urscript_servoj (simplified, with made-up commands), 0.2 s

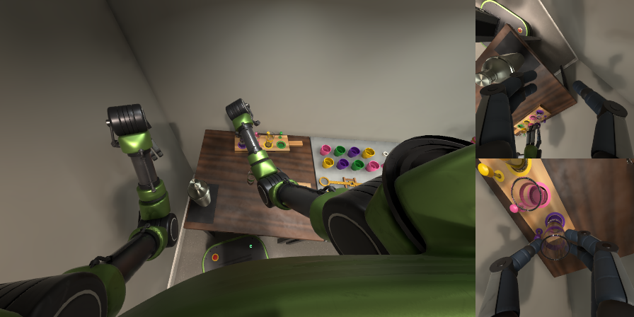R joints -7 23 83 -29 -78 -134, 656 -201 145, 0 0 -100, -77 64 0, 32, tips 0 -26 145, 12 24 147, -12 23 146. L joints -8 19 125 -22 -107 -160, 536 200 322, 1 0 -100, 90 43 1, 56, tips 0 37 146, 12 -35 146, -12 -35 146. Torso joints 716. Base. Head -15 60. Camera 99 -18 884, 48 -13 -87, -27 -96 0
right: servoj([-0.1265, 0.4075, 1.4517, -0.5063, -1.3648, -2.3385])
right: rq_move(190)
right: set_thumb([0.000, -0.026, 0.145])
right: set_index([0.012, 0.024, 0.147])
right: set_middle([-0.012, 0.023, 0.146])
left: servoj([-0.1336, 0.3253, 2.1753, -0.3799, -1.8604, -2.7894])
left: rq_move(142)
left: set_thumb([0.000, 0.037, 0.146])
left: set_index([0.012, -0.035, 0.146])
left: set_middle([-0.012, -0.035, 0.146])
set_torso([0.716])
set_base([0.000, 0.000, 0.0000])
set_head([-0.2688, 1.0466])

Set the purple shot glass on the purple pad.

right: servoj([-0.1274, 0.4063, 1.4478, -0.5082, -1.3596, -2.3345])
right: rq_move(219)
right: set_thumb([0.000, -0.017, 0.143])
right: set_index([0.012, 0.015, 0.145])
right: set_middle([-0.012, 0.017, 0.145])
left: servoj([-0.1333, 0.3255, 2.1745, -0.3797, -1.8600, -2.7893])
left: set_thumb([0.000, 0.037, 0.145])
left: set_index([0.012, -0.036, 0.146])
left: set_middle([-0.012, -0.036, 0.146])
set_base([0.000, 0.000, 0.0001])
